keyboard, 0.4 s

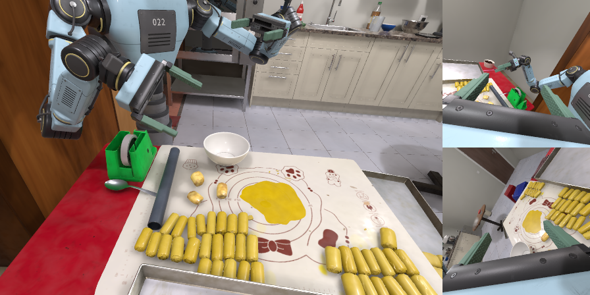R -64 209 447, 91 40 -11, -35 61 -71, 110. L 90 84 725, -69 7 -72, -72 -11 68, 110. Camera 472, 4 56 83, 100 -7 0

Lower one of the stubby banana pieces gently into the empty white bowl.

R> d77 f43 w69 i16 q2 j16
